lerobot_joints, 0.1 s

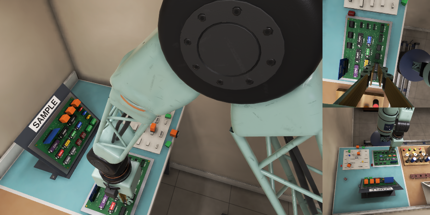R joints 7 29 128 0 23 82, 604 -67 50, 0 0 -100, -100 -1 0, 13. Torso joints 28. Camera 388 162 907, 20 -60 -77, -95 -31 -1
{"j1.pos": 6.7, "j2.pos": 28.8, "j3.pos": 128.1, "j4.pos": 0.3, "j5.pos": 23.1, "j6.pos": 82.3, "grip.pos": 7, "t1.pos": 27.6}

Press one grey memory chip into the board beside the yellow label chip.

{"j1.pos": 6.6, "j2.pos": 28.9, "j3.pos": 128.1, "j4.pos": 0.1, "j5.pos": 23.1, "j6.pos": 82.6, "grip.pos": 5, "t1.pos": 27.6}
